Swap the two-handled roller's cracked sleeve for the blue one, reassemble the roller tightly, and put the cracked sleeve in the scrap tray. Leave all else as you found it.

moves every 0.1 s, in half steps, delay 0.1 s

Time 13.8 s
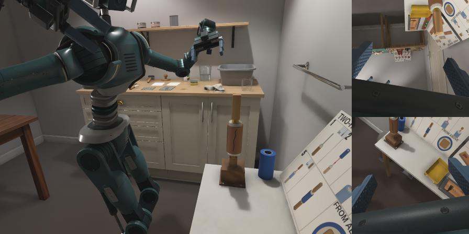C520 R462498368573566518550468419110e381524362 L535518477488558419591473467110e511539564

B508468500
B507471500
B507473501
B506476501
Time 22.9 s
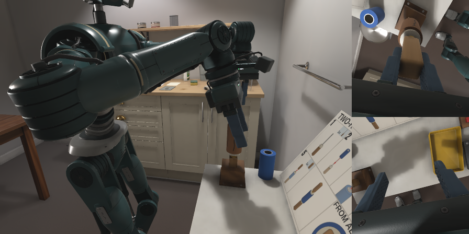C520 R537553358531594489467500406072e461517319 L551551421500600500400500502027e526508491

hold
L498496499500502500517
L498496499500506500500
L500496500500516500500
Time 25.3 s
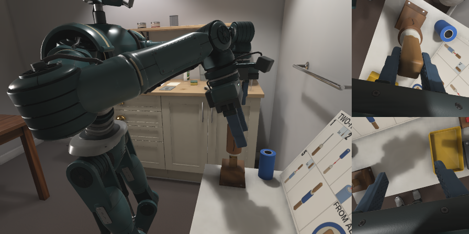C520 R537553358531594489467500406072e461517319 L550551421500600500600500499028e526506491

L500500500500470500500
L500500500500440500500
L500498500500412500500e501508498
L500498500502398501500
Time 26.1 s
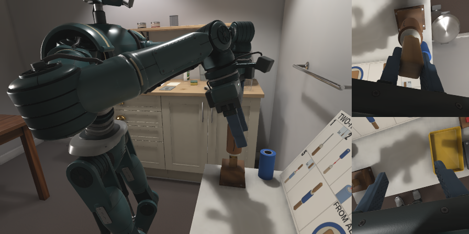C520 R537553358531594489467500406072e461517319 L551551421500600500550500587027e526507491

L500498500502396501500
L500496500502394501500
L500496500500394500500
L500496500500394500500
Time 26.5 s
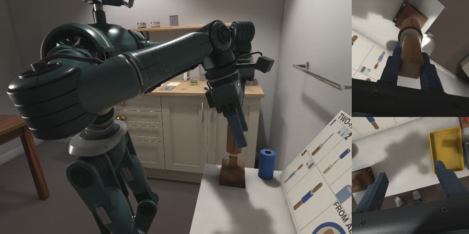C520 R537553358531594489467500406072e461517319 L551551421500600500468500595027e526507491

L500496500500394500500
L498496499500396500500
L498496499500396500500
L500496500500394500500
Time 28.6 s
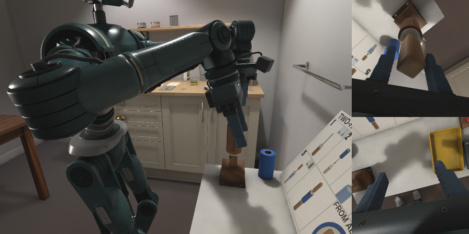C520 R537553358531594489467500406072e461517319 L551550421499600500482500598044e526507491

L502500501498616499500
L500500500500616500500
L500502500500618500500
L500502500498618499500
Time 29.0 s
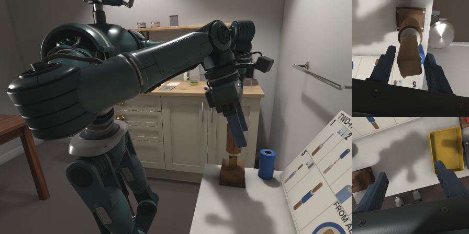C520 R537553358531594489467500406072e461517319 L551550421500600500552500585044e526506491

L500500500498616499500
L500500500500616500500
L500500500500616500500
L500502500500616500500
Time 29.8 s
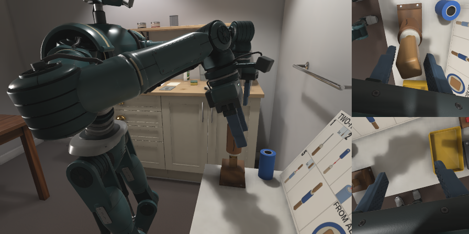C520 R537553358531594489467500406072e461517319 L551551421500600500580500439044e526506491

L500500500498616499500
L500500500498608499475
L500500500500568500500
L500500500500522500500
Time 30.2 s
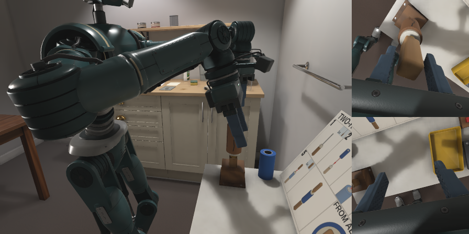C520 R537553358531594489467500406072e461517319 L551551421500600499504499400039e526506491

L500500500500490500500
L500500500500472500500
L500500500500438500500e501508498
L500500500500404500500
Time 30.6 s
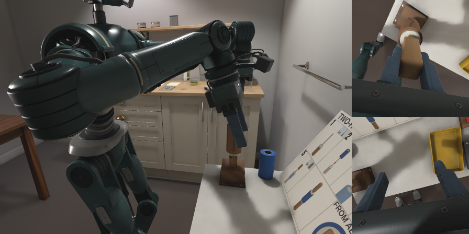C520 R537553358531594489467500406072e461517319 L551551421500600500514500401027e526506491

L500498500500386500500
L500498500500384500500
L501498498502384501500
L501498498502384501500
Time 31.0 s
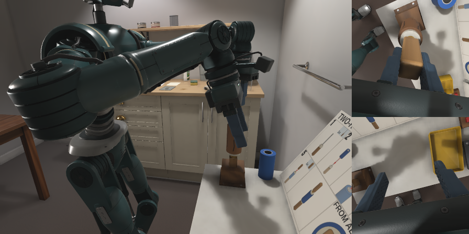C520 R537553358531594489467500406072e461517319 L551551421500600500574500433027e526507491

L498498499500382500500
L498498501500382500500
L500498500500384500500
L500498500502384501500
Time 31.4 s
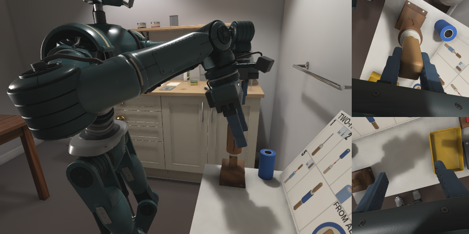C520 R537553358531594489467500406072e461517319 L550551421500600500598500520027e526507491

L500498500502384501500
L500498500500382500500
L500498500500382500500
L500498500500384500500
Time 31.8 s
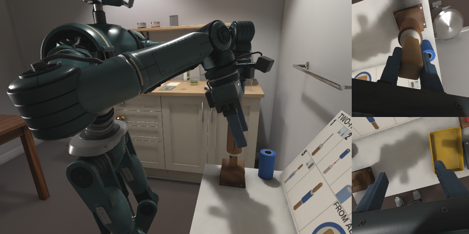C520 R537553358531594489467500406072e461517319 L551551421500600500551500586027e526506491

L500496500502384501500e499504496
L500496500502384501500
L500496500500382500500
L498496499500382500500
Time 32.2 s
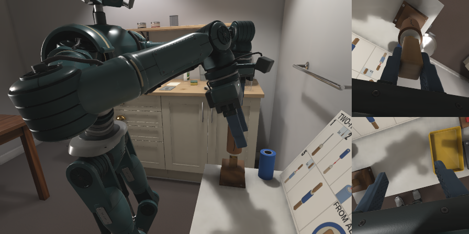C520 R537553358531594489467500406072e462518319 L551551421500600500471500596027e526507491

L500496500500382500500
L500496500502384501500
L500496500500384500500
L498496499500392500500
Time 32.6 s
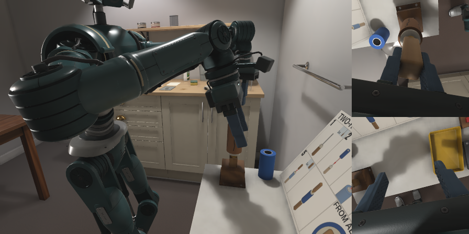C520 R537553358531594489467500406072e462518319 L551551421500600500414500552027e526507491

L500496500500430500500
L500496500500472500500
hold
hold
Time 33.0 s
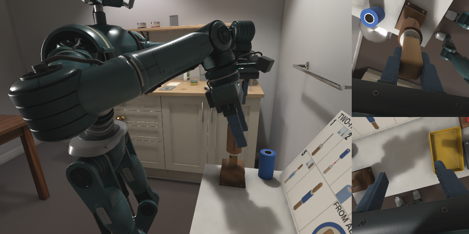C520 R537553358531594489467500406072e462518319 L551550421500600500400500502027e526507491

L498496499500502500517
L498496499500504500500
L500498500500514500500
L500502500500530500500
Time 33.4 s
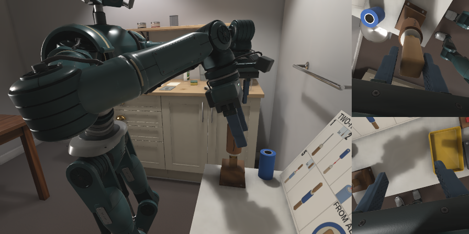C520 R537553358532594489467500406072e462518319 L550550420500600500400500503041e526507491

L500502500500564500500
L499502502500596500500
L500500500500612500500
L500500500500616500500
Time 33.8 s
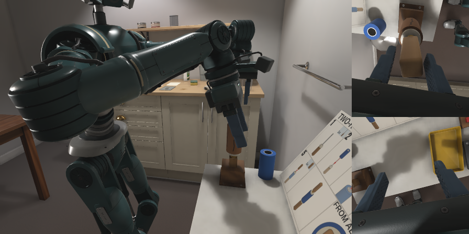C520 R537553358531594489467500406072e462518319 L550550421500600500415500553044e526507491

L500500500498616499500
L500502500498616499500
L500502500500616500500
L500500500500616500500
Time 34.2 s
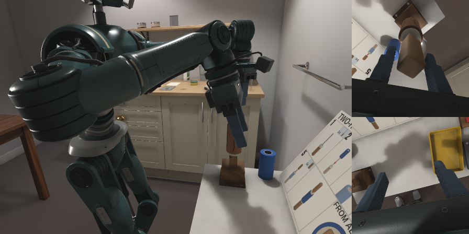C520 R537553358531594489467500406072e462518319 L551550421500600499472501596044e526506491

L500500500500616500500
L500500500498618499500
L500500500499618502500
L500500500499616502500
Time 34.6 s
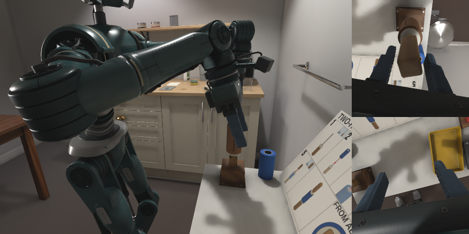C520 R537553358531594489467500406072e462518319 L550550421500600500552500585044e526506491

L500500500500616500500
L500500500498616499500
L500500500498616499500
L500502500498616499500
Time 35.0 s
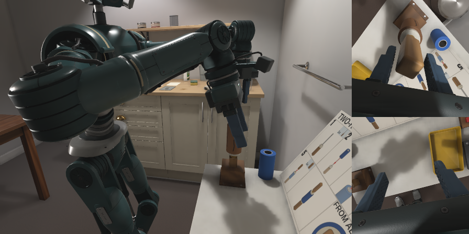C520 R537553358531594489467500406072e462518319 L551550421500600500600500508044e526506491

L500502500500618500500
L500500500500618500500
L500500500500616500500
L500500500500616500500
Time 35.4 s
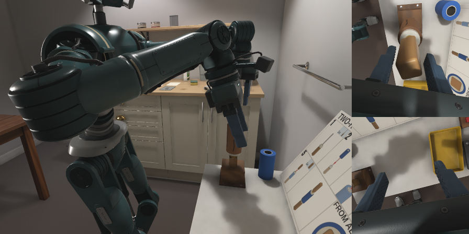C520 R537553358531594489467500406072e462518319 L550550421500600500573500431044e526506491

L500500500499616502500
L500500500499608502475
L500500500498568499500
L500500500500524500500
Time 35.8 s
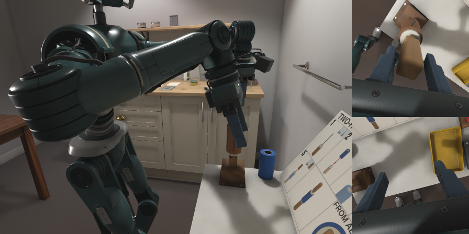C520 R537553358531594489467500406072e462518319 L550550421500600500504500400037e526506491

L500500500500490500500
L500500500500470500500
L500500500500436500500
L500500500502404501500
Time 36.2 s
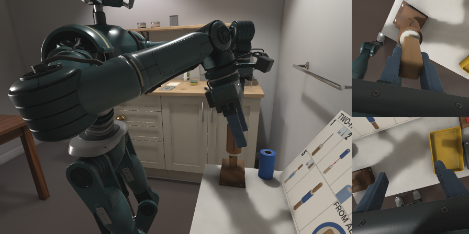C520 R537553358531594489467500406072e462518319 L551550421500600500509500400027e526506491

L500500500502388501500e500504500
Re498498499 L500500500500384500500
L500500500500382500490
L500498500502382501500
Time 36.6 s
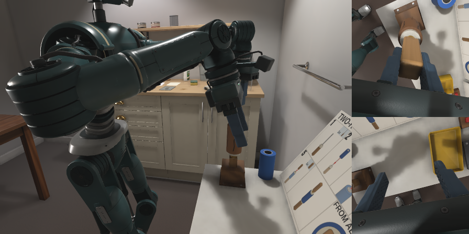C520 R537553358532594489467500406072e461518319 L551550421500600499580500441027e526507491

L501498498502384501500
L498498499502384501500
L498498499500384500500
L500498500500382500500
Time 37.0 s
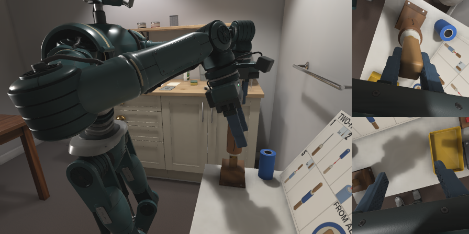C520 R537553358531594489467500406072e461517319 L551550421500600500600500509027e526507491

L500498500500384500500
L500498500500384500500
L500498500500384500500
L500498500500382500500
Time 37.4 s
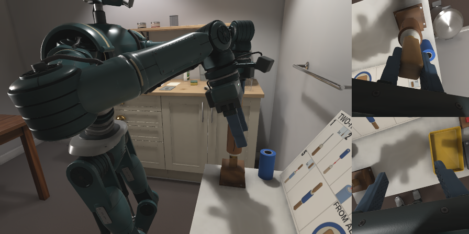C520 R537553358531594489467500406072e461517319 L551550421500600500551500586027e526507491

L500498500500382500500
L500498500500382500500
L500496500500384500500
L500496500500384500500
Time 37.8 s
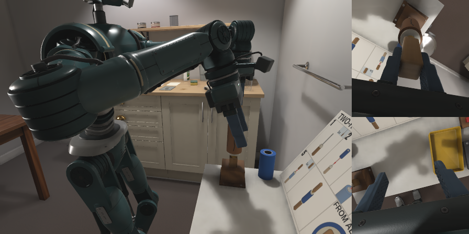C520 R537553358531594489467500406072e461517319 L551550421500600500470500596027e526507491

L500496500500384500500
L500496500500382500500
L500496500500382500500
L500496500500392500500
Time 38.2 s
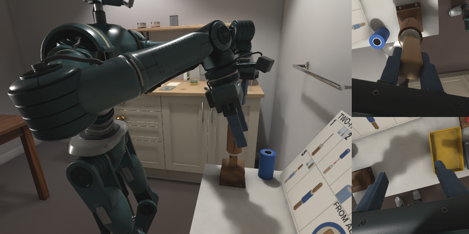C520 R537553358531594489467500406072e461517319 L551550421500600500409500542027e526507491

L498496499500430500500
L498496499500472500500
hold
hold
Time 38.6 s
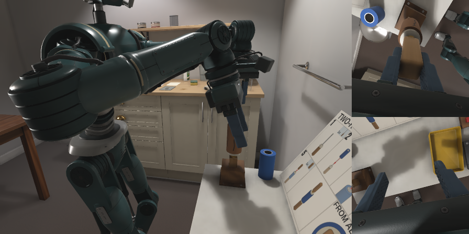C520 R537553358531594489467500406072e461517319 L551550421500600500400500502027e526507491

L500496500500502500517
L500496500500506500500
L500500500500514500500
L500502500500530500500
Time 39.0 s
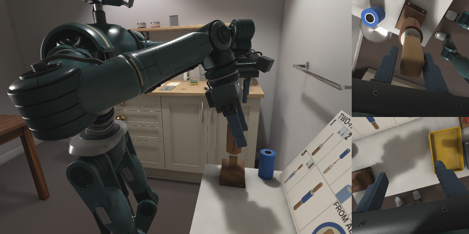C520 R537553358532594489467500406072e461517319 L551549421500600500400500504042e526507491

L500502500500564500500
L500502500499596502500
L500502500499612502500
L500500500498616499500
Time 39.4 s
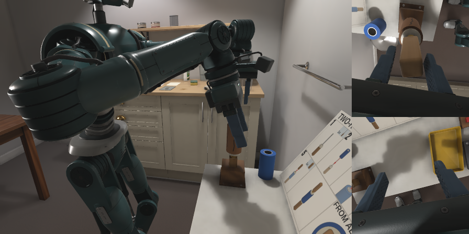C520 R537553358531594489467500406072e461517319 L551550421500600500410500544044e526506491

L500500500498616499500
L499500502498616499500
L500500500500616500500
L500500500500616500500
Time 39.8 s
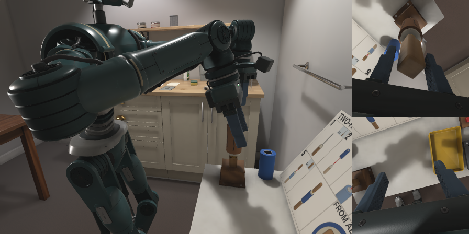C520 R537553358531594489467500406072e461517319 L550550421500600500472500596044e526506491

L501500498498616499500
L500500500498618499500
L500500500498618499500
L500502500500616500500
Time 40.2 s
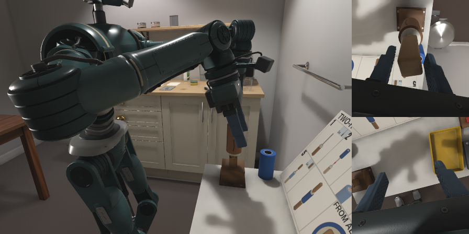C520 R537553358531594489467500406072e461517319 L550550421500600500561500579044e526506491

L500502500500616500500
L500500500500616500500
L500500500498616499500
L500500500498616499500
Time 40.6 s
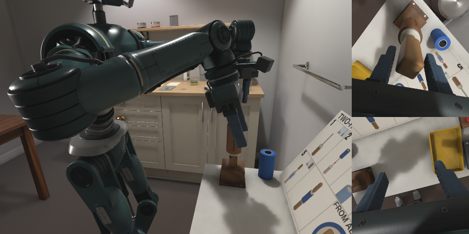C520 R537553358531594489467500406072e461517319 L551550421500600500600500508044e526506491

L500502500500618500500
L500500500500618500500
L500500500499616502500
L500500500499616502500
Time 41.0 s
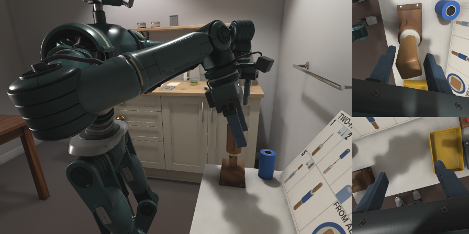C520 R537553358531594489467500406072e461517319 L551550421500600500573500431044e526505491

L500500500500616500500
L500500500498608499475
L500500500498568499500
L500500500500522500500
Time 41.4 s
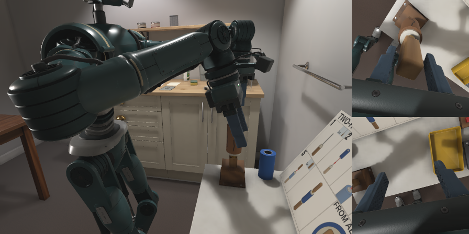C520 R537553358531594489467500406072e461517319 L551550421500600499504499400035e526505491

L500500500502490501500
L500500500500472500500e501508498
L499500502500438500500
L500500500502404501500
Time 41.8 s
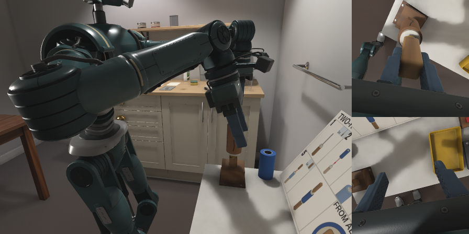C520 R537553358531594489467500406072e461518319 L551550421500600500509500400027e526506491

L500500500502386501500
L500500500502384501500
L500500500502382501500
L500500500502382501500
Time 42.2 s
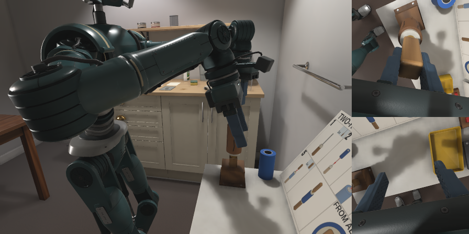C520 R537553358532594489467500406072e462518319 L551550421500600500580500440027e526506491

L498500499502384501500
L500500500500384500500
L500500500500384500500
L500498500500382500500
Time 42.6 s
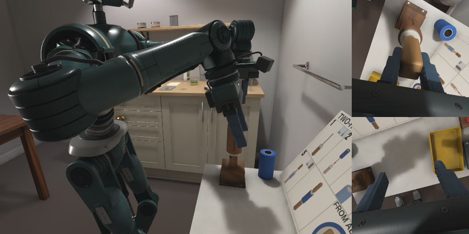C520 R537553358531594489467500406072e462518319 L551550421500600500598500520027e526506491

L500498500502382501500
L500498500500384500500
L500498500500384500500e501508498
L500498500500384500500
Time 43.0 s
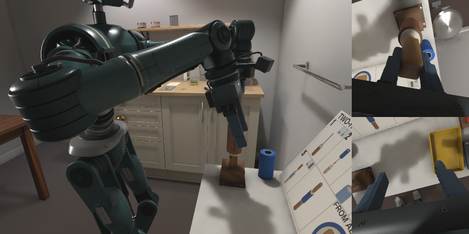C520 R537553358531594489467500406072e462518319 L551550421500600500551500586027e526506491

L500498500500382500500
L500498500500382500500
L500498500500384500500
L500498500500384500500
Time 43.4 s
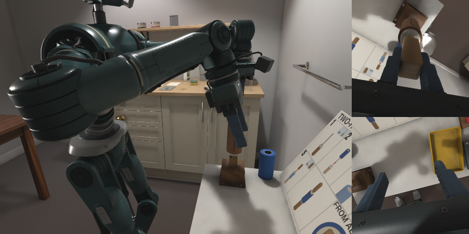C520 R537553358531594489467500406072e461518319 L551550421500600500470500596027e526507491

L500498500500384500500
L500498500500384500500
L500496500500382500500
L500496500500390500500
